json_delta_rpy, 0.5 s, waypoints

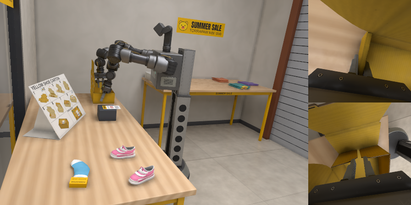R 557 -211 86, -6 9 -99, -98 -18 5, 23. L 532 36 34, 31 5 -95, 18 -98 0, 9. Base. Camera 420 1877 550, -16 -95 -27, -99 14 9

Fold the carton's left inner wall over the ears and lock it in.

{"right": {"position": {"x": 2.0, "y": -2.3, "z": -16.1}, "rotation": {"roll": 0.1, "pitch": 0.3, "yaw": 0.2}, "grip": 0.24}, "left": {"position": {"x": 2.0, "y": -0.3, "z": -24.0}, "rotation": {"roll": -0.3, "pitch": 0.3, "yaw": 0.2}, "grip": 0.07}}
